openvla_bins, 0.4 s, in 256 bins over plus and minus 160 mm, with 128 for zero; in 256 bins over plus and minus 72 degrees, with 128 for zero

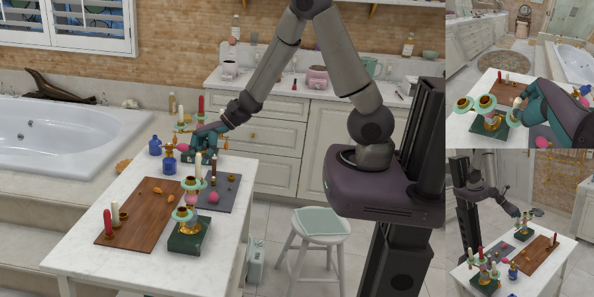R -70 35 1178, -21 98 -2, -95 -20 26, 5, tips 15 34 124, 15 63 126, 6 45 63, -10 43 56, -22 42 51. Base. Camera 1602, 4 -90 -44

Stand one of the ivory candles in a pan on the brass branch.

127 138 133 128 128 128 0 128 128 128 128 127 127 128 128 128 128 128 128 128 128 128 128 128 128
